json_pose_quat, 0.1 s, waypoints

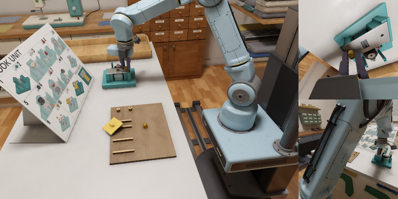R 531 -154 88, 0 0 -100, 92 -39 0, 15. Camera 533 727 542, -8 -81 -59, -99 12 -3
{"arm": {"position": [0.531, -0.154, 0.088], "rotation": [0.001, 0.832, 0.554, -0.001], "gripper": 0.015}}

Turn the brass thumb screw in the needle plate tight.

{"arm": {"position": [0.532, -0.151, 0.088], "rotation": [0.001, 0.934, 0.357, -0.002], "gripper": 0.009}}
